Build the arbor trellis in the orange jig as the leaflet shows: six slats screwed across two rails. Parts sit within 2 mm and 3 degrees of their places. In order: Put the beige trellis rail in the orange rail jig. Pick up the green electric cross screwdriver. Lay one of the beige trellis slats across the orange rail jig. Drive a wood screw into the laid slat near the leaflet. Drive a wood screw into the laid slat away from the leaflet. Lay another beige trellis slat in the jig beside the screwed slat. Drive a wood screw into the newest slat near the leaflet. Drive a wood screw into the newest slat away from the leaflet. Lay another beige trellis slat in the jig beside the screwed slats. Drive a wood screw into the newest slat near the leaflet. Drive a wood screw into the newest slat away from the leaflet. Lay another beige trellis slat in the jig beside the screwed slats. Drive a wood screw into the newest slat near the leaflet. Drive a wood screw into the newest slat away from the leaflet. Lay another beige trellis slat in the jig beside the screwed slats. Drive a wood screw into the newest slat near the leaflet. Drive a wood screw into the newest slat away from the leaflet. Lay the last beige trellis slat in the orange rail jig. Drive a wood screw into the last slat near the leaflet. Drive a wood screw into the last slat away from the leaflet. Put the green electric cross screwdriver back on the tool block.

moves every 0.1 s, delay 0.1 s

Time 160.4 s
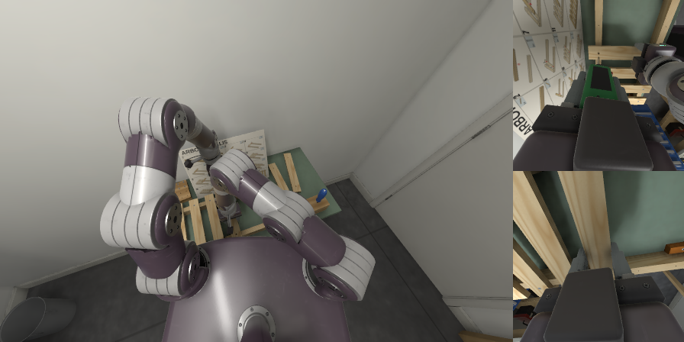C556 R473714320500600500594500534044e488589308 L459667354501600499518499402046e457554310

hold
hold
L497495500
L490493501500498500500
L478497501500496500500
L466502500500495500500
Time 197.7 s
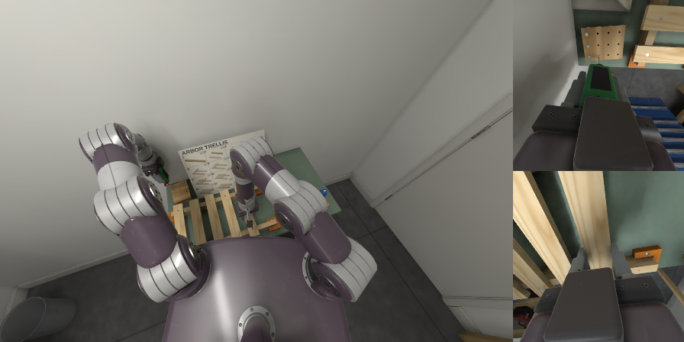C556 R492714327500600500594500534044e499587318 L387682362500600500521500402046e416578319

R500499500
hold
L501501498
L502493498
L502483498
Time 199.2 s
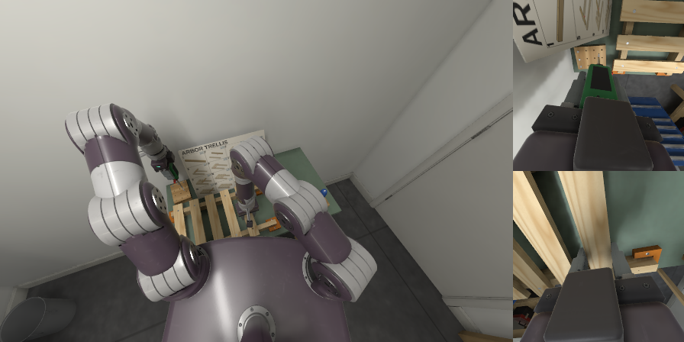C556 R492714326500600500594500534044e499587318 L408666357499600500520500402046e431559312

L552497494
L553496495
L554495497500501500500
L554495499
L553495501
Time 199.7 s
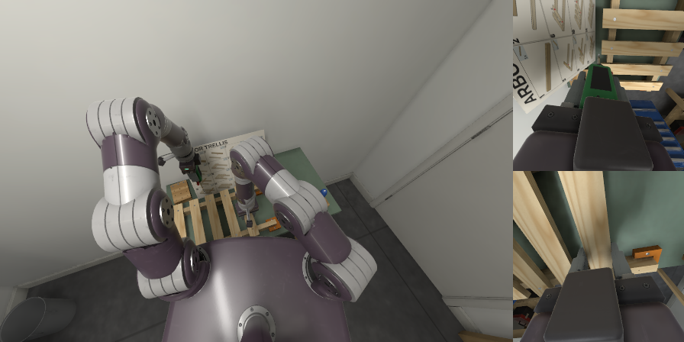C556 R491714326501600500594500534044e499587318 L436665355499600501519501402046e446554310

L553494503500501499500
L553495505
L553496507499501499500
L549499507
L543502506
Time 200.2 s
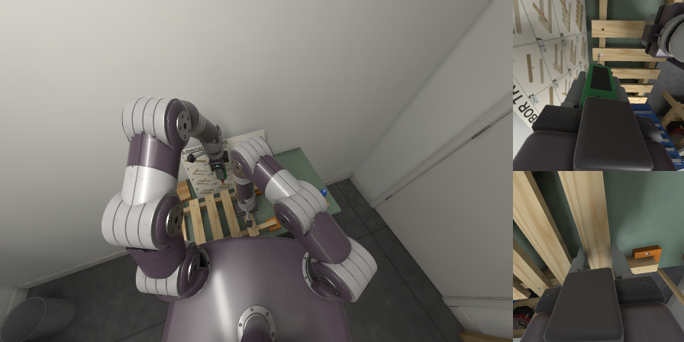C556 R491714326500600500594500534044e499587318 L464663358499600500517500401046e460554311

L531507504
L519509502
L509506501
hold
L501499499
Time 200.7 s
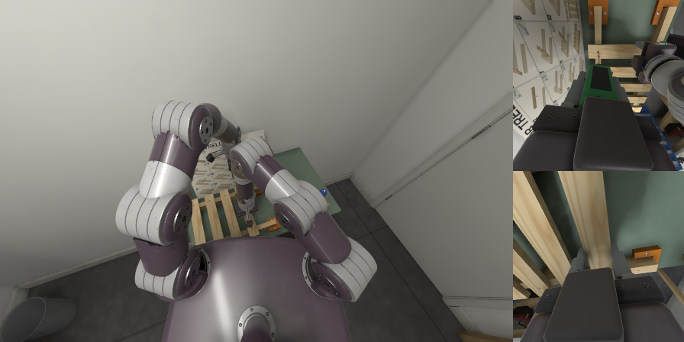C556 R491714326500600500594500534044e498587318 L477667360499600499517499401046e468558314

hold
hold
L500500499
L500503500
L500504501
L500504500
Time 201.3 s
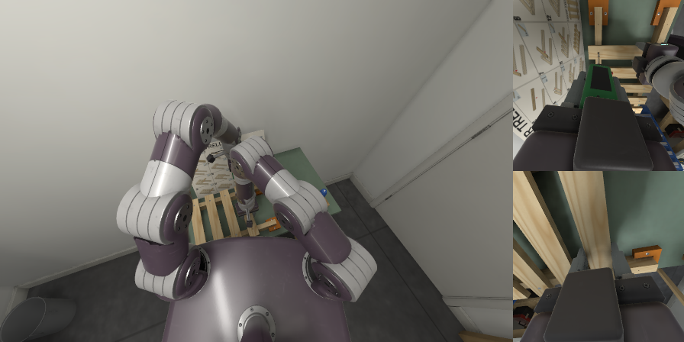C556 R491714326500600500594500534044e498587318 L477668361500600499517499401046e468559314

L501503499
L501503498
L501504499
L500504499
L500503499
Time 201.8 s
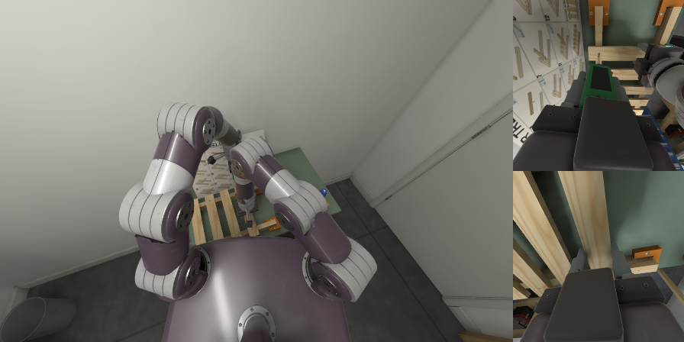C556 R491714326500600500594500534044e498587318 L477671361500600499517499401046e468561316

hold
hold
hold
L501499498
L501501499
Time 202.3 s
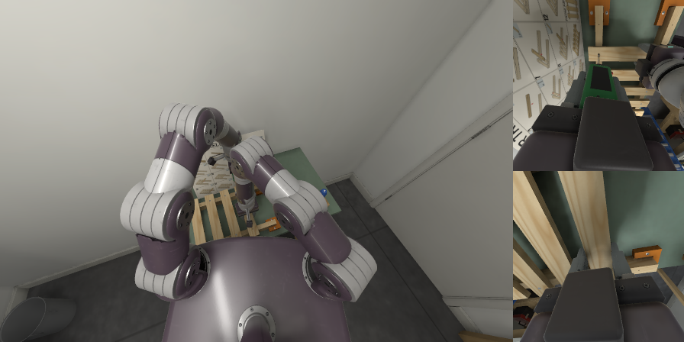C556 R491714326500600500594500534044e498587318 L477672361500600499517499401046e468562316

L501503499
L501503499
L501504499
hold
L500504498
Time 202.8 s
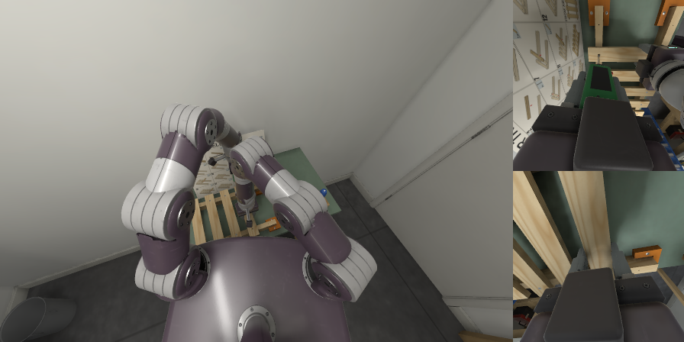C556 R491714327500600500594500534044e498587318 L478674361500600499517499401046e468562317

hold
hold
hold
hold
L500505499
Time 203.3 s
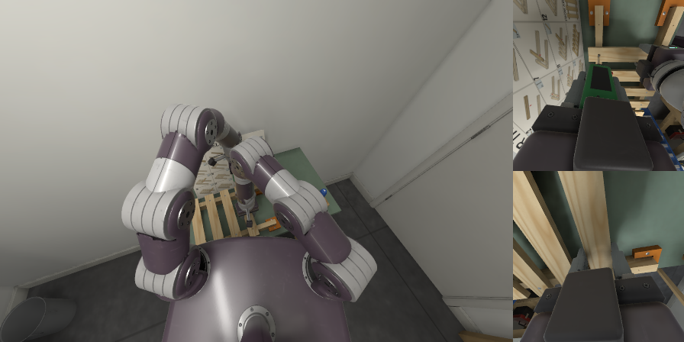C556 R491714327500600500594500534044e498587318 L477674361500600499517500401046e468563318

L500508499
L500510498
L500511498501501500500
L500512499
L500513499
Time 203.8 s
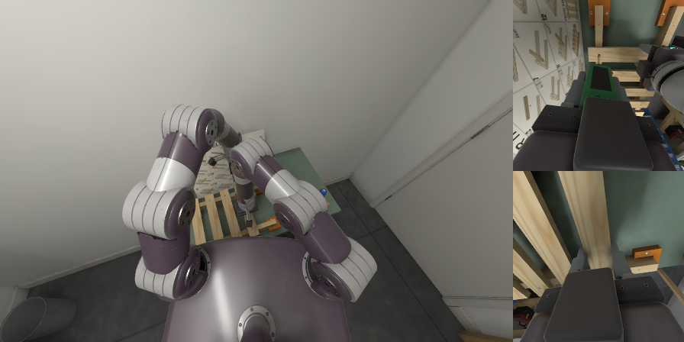C556 R491714327500600500594500534044e498587319 L477674362500600500517500401046e468563319

hold
L500513499
hold
L500513499
hold
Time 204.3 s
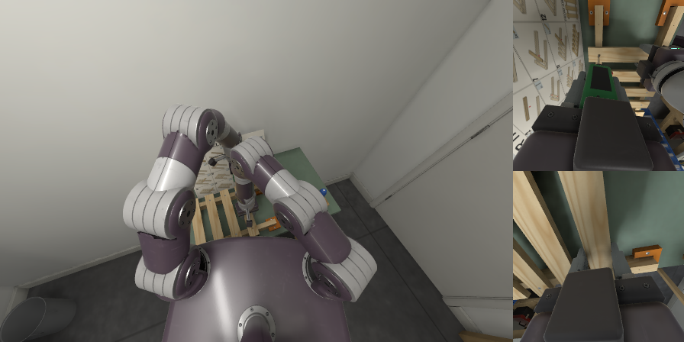C556 R491714327500600500594500534044e498587319 L477674362499600499517499401046e468563319

L500513499
hold
L500513499501502500500
hold
L500513499
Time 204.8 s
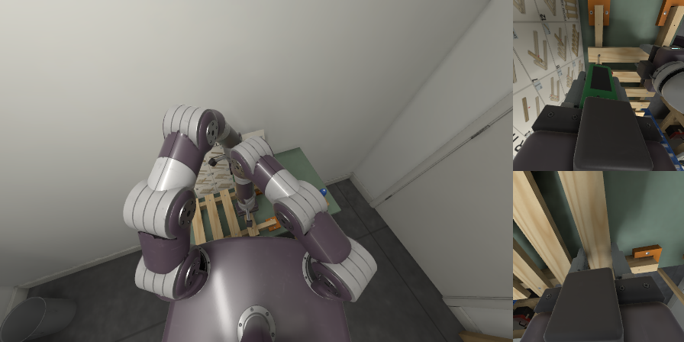C556 R491714327500600500594500534044e498587319 L477675362499600499517499401046e468564319

L500513499
L500513499
L500513499
L500513499
L500513499
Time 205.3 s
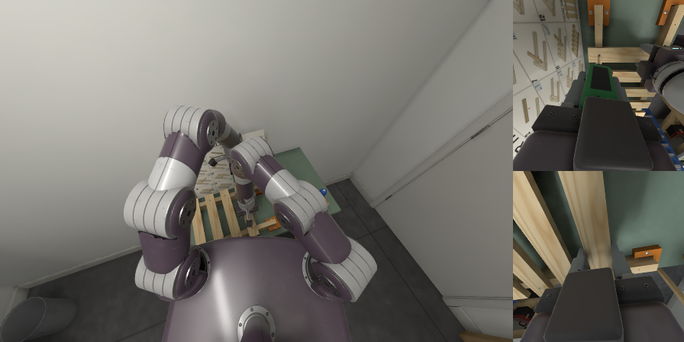C556 R491714327500600500594500534044e498587319 L477675362499600499516499401046e468564319

L500513499
L500514499501502499500
hold
hold
hold
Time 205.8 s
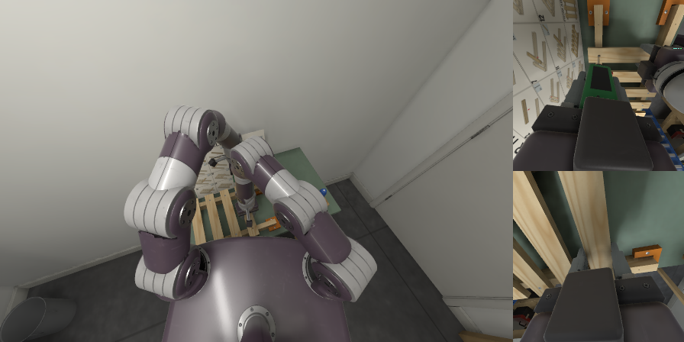C556 R491714327500600500594500534044e498587319 L477676362499600499516499401046e468564320

L500513499
L500514499
hold
L500513499501502500500
L500513499
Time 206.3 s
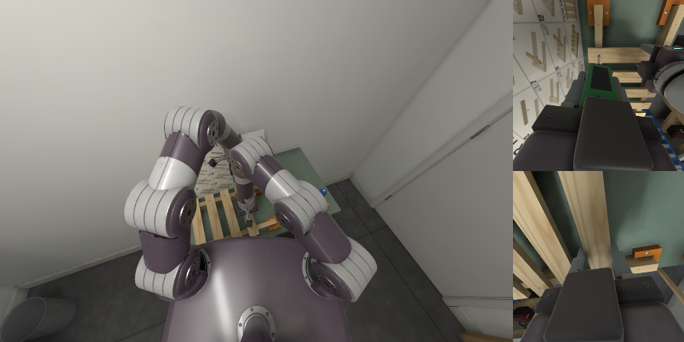C556 R491714327500600500594500534044e498587319 L477676362500600499516499401046e468565320

L500514499
hold
hold
hold
L500513498
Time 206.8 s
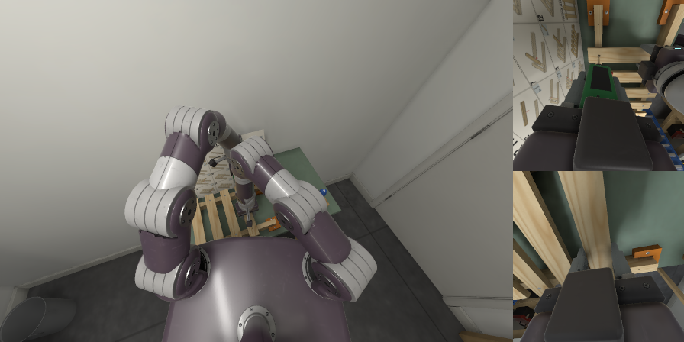C556 R491714327501600500594499534044e498587319 L477677362499600499516499401046e468565320

L500513498
L500514499
hold
hold
hold
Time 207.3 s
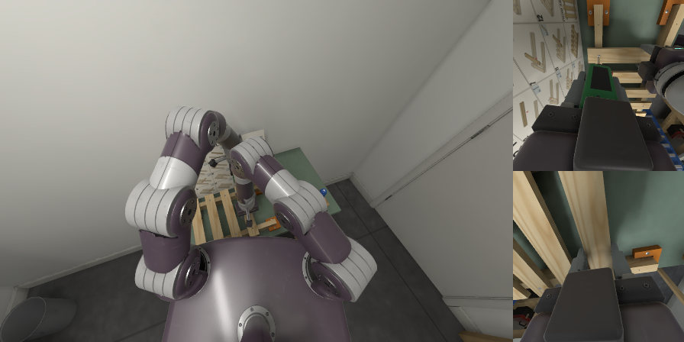C556 R491714327500600500594500534044e498587319 L477677362499600499516499401046e469565320

L500513498
hold
L500514499
hold
hold
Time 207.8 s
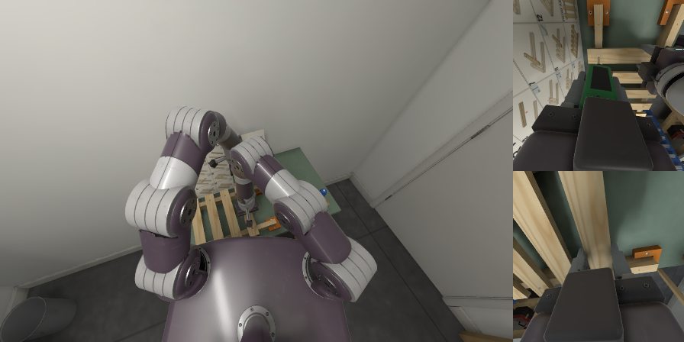C556 R491714327500600500594500534044e498587319 L477678362499600499516499401046e469566320

hold
hold
L500514498
hold
hold
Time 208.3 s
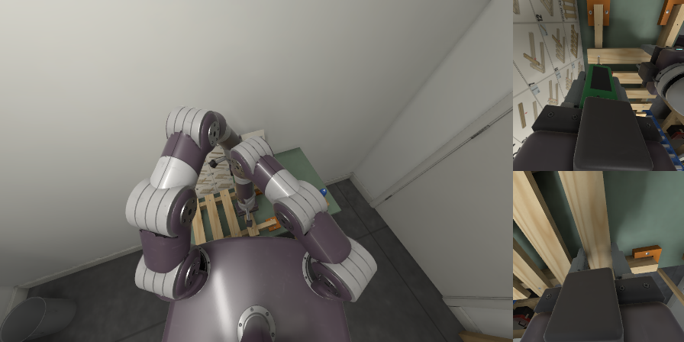C556 R491714327500600500594500534044e498587319 L477678362500600499516499401046e469566320

hold
L500513499501503500500
R500500500 L500499501500501500500
hold
L501500500
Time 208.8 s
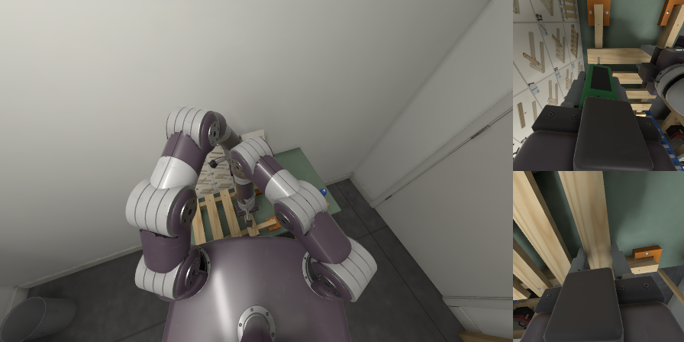C556 R491714327500600500594500534044e498587319 L477678362500600499517499401046e469566320

hold
hold
R501500500500500500518 L499488500
L496478499501499500500
R501500499 L484475496501498500500
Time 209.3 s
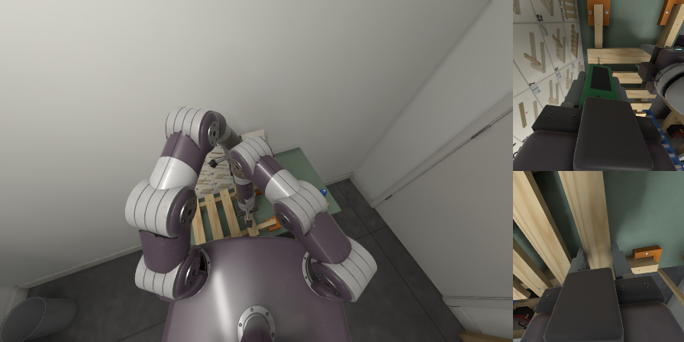C556 R491714327500600500594500534059e498587318 L477676361500600499516499401046e468564319

L470479492501497500500
L458486489501497500500
R500498498 L451492487501497501500
R501490499 L448497488501497501500
R504481502 L448499490501497501500
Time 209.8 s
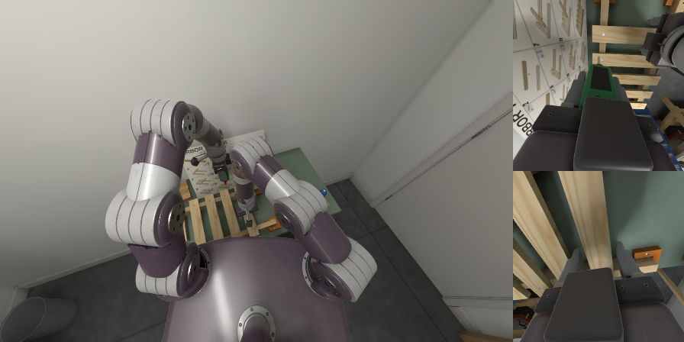C556 R491714327500600500594500534062e499587318 L460668357500600501521501402046e458556312

R513481511 L448499492501497501500
R524486520 L448500495501496502500
R533495528500499500500 L448501499502496502500
R538503533 L448501503502497501500
R540507535 L448502507501497501500
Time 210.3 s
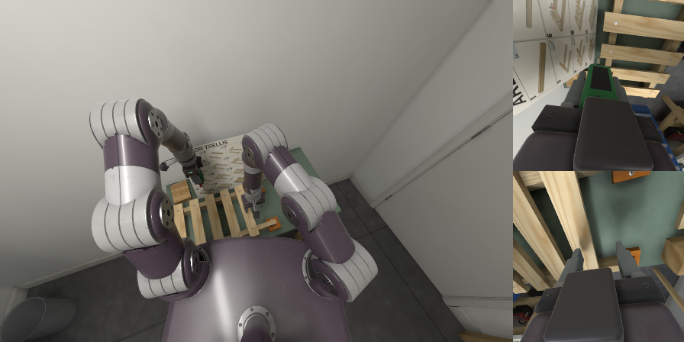C556 R500706335500600500594500535062e508580323 L432668354499600504527504404046e443556310

R540507535 L449503512501497502500
R539505535500499500500 L453504520502497502500
R540504535 L456505526502497501500
R541504536 L465507530502497501500
R540506535501500499500 L474510531502497501500
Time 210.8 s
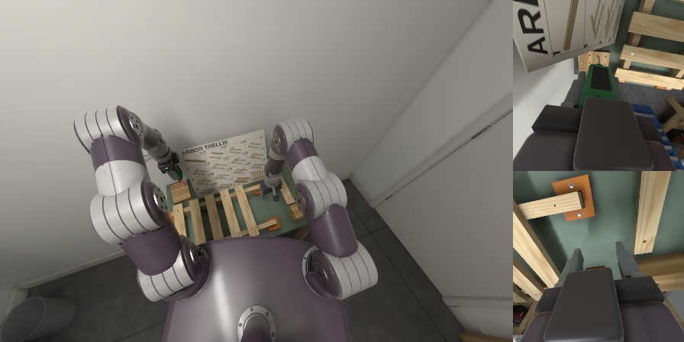C556 R520710354499600499593501536062e527585334 L406671362499600505532505405046e429564315

R537507533 L485512524
R533509529 L493512514501498501500
R524511520 L498507506
R515511512
R508507505
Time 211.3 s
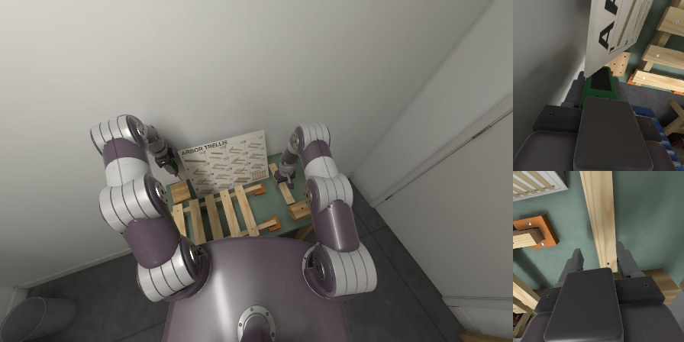C556 R537715369499600499593501536062e541594338 L398678372498600506535507407046e424575321

R503502501
L501498499
hold
R501501499 L501499499
R501507500500501500500 L501503500
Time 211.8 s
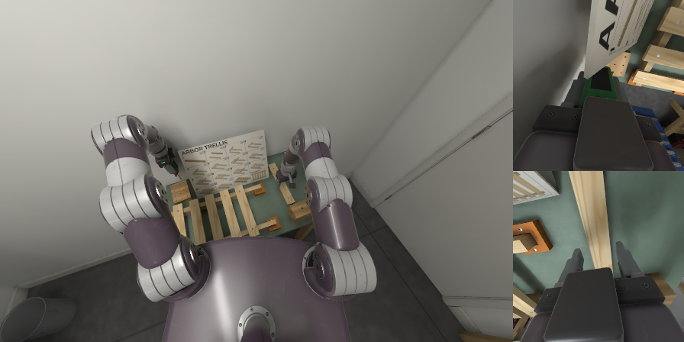C556 R539716371500600500593500536062e542596339 L398678373497600507535507407046e424575321

R502514500500502500500 L501508501
R502516500 L501508501
R501515499 L501506500
R501512499 L501503499
R501509498500500500460 L502503498
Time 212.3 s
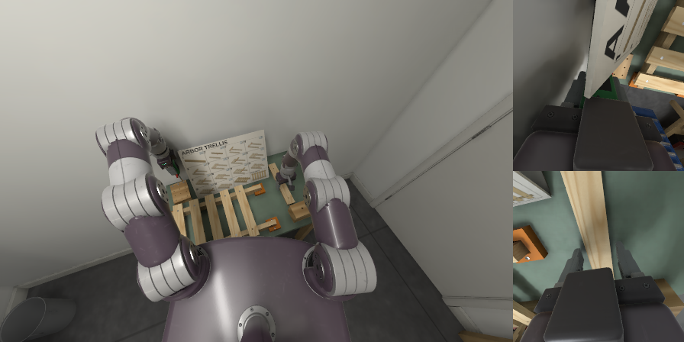C556 R539723372500600499594500534062e542603340 L397682373497600507535507407046e424578322

R501505499500500500460 L502503498
R500501499500500500460 L501505498
R500500500501500500490
R500500500501500500490 L501505499
R500500500500500500490
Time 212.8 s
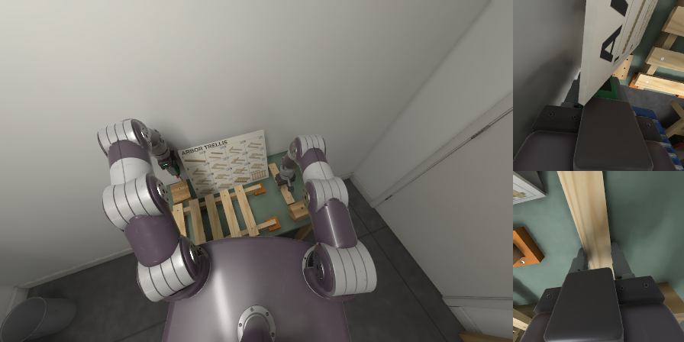C556 R539726372500600499594500534044e541606341 L397683374497600507535507407046e423579324

R500499500 L501502499
R500493500 L501493499
R500487500 L501483498
R501484499 L500472498
R501485497 L502468497
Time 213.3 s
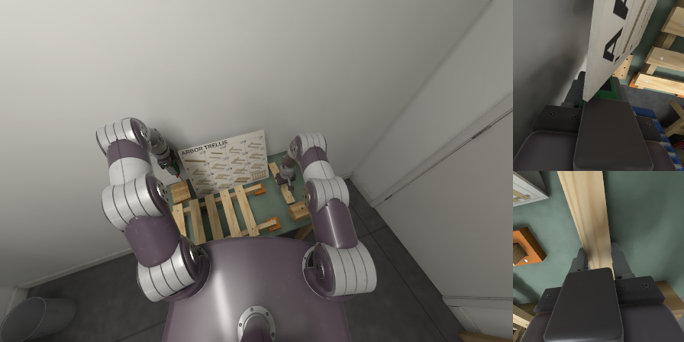C556 R539723371500600499594500534044e542603340 L398680373497600507535507407046e424577322

R501491498 L506469492501501500500
R501497499 L510473486
L519478475499502500500
R501499499 L529483466
R501499499501500500500 L536488462499502500500
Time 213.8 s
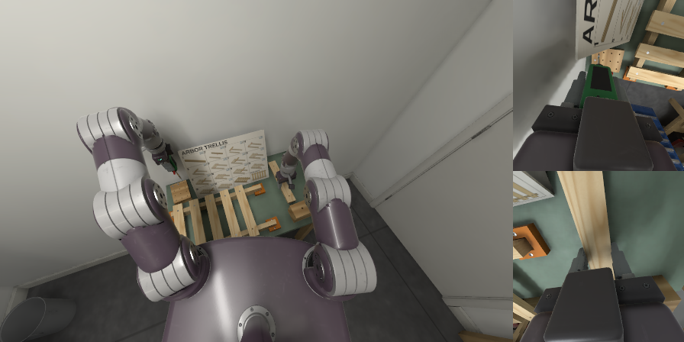C556 R539720372500600499594500534044e542600340 L402667367497600507534508406046e428564315

L540492461498503499500
L541495463
L542497465498502499500
L543499467498502499500
L544500469498503499500
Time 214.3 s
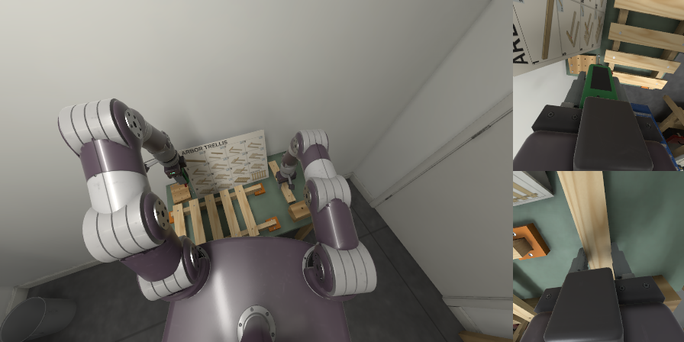C556 R539720372500600499594500534044e542600340 L422663349498600506530507405046e439552304

L546500470
L547500471499503499500
L547501471
L547501473498502499500
L548501474498503499500
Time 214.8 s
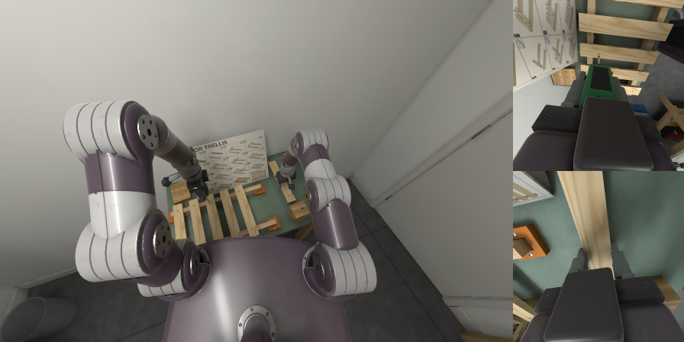C556 R539720372500600499594500534044e541600340 L446664335498600505526505403046e451546296

L548501475499503498500
L548501475499502498500
L548500476498502498500
L549499476498503498500
L549498476499503499500
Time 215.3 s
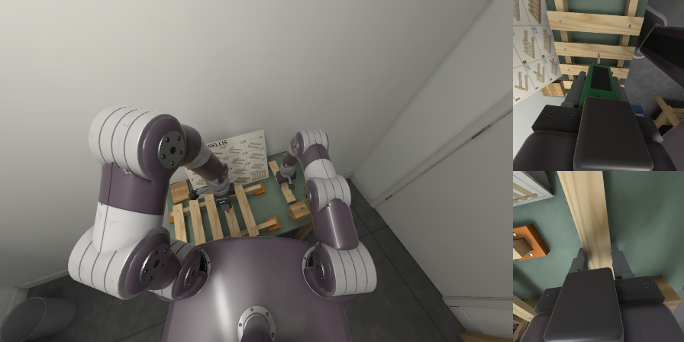C556 R539720372500600499594500534044e541600340 L472665322498600503521503402046e464545290

L545498477499502499500
L539500479499502498500
R500498499 L528504484
L517507489
L508505494
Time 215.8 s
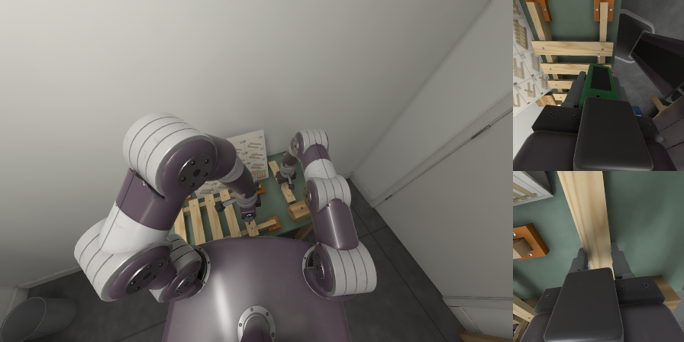C556 R538720372500600500594500534044e541600340 L494666312499600502517502402046e475546286

hold
hold
hold
hold
L500499499
R499499499
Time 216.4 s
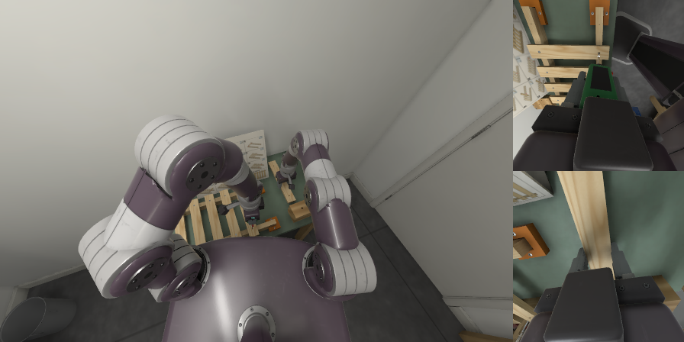C556 R539720372500600500594500534044e541600340 L496667311500600501517501402046e477547286

L499499499
hold
hold
hold
L500499499
L500502499
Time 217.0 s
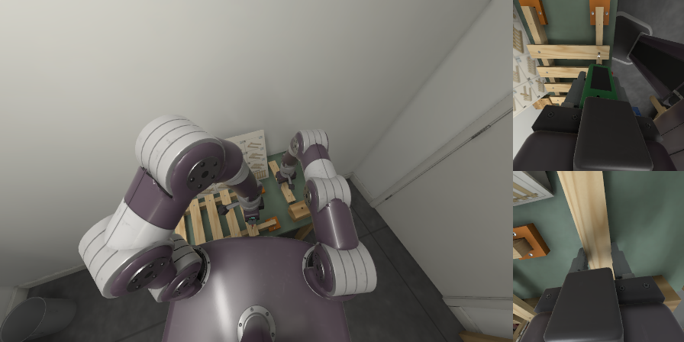C556 R538720372500600500594500534044e541600340 L496668311500600501517501402046e477547287

L501504499
L501504499
L500504498
L499504498
L499504499
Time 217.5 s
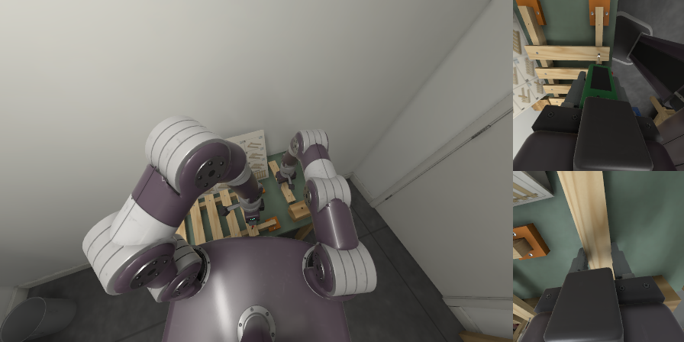C556 R538720372500600500594500534044e541600340 L496671311500600501517501402046e478549288

L499503499
L500502499
hold
hold
hold
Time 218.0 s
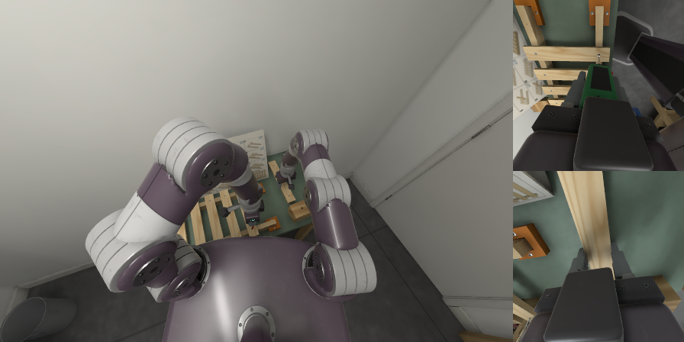C556 R538720372500600500594500534044e541600340 L496672311500600501517501402046e479550289

L499500498
L499502499
L500503499
L500502499
L500503499
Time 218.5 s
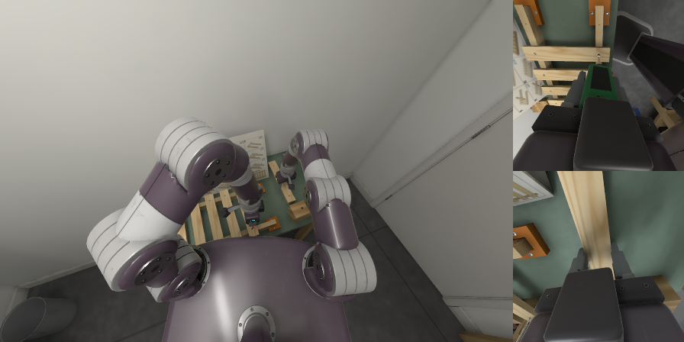C556 R538720372500600500594500534044e541600340 L496673311500600501517501402046e480551290

hold
hold
hold
hold
hold
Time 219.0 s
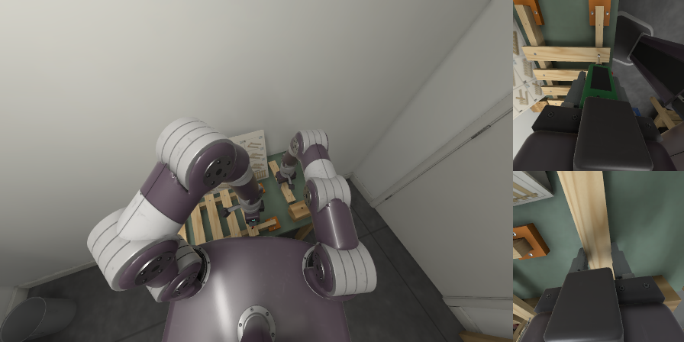C556 R538720372500600500594500534044e541600341 L496673311500600501518501402046e480551291

L499504498
L499506499
L499509499
L499510499500501500500
hold
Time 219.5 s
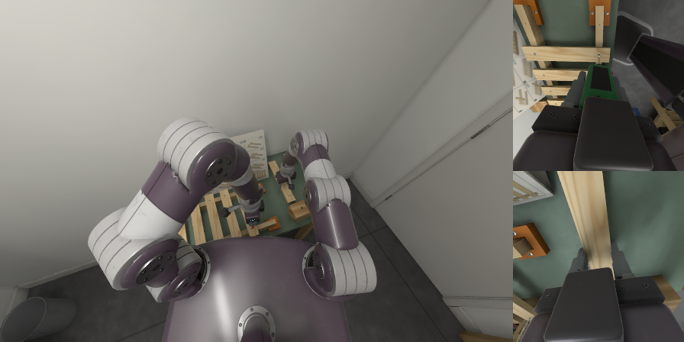C556 R538720372500600500594500534044e541600341 L496674312500600501518501402046e480551292

L499510499
L499510499
L499510499
L499511499
hold
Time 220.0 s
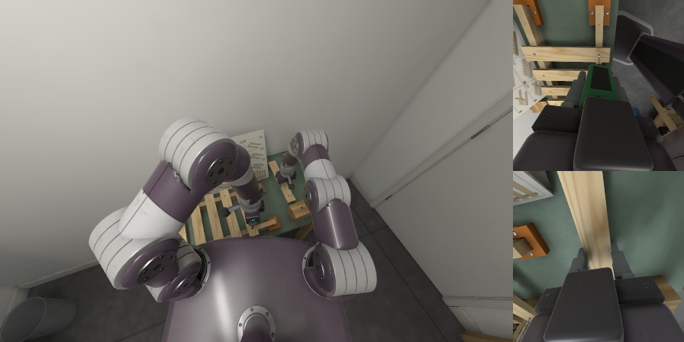C556 R538720372500600500594500534044e541600341 L496674312500600501517501402046e480551292

hold
hold
L499510499500502500500
L499510499
L499510498
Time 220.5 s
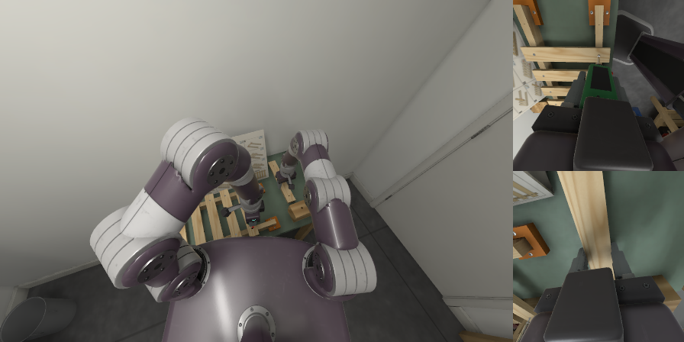C556 R538720372500600500594500534044e541600341 L496675312499600501517501401046e481552292

L499510498
L499511499
hold
hold
hold
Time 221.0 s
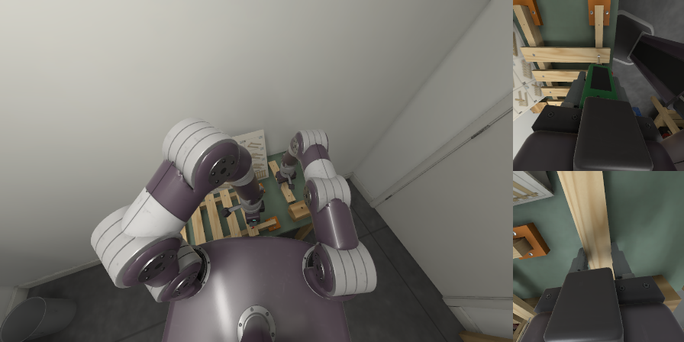C556 R538720372500600500594500534044e541600341 L496675312499600501517501401046e481552292

L499510498500502499500
L499510498
L499510499
L499510499
hold
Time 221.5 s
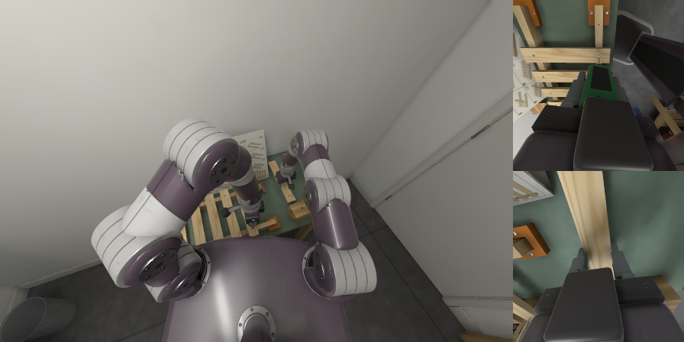C556 R538720372500600500594500534044e541600341 L496676312500600501516501401046e481552293

L500511498501502500500
hold
hold
hold
L499511499
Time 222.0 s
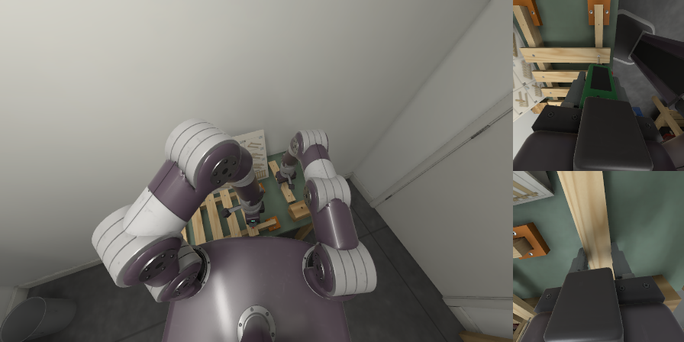C556 R538720372500600500594500534044e541600341 L496676312499600501516502401046e482553293

hold
hold
hold
L500511499500502499500
hold
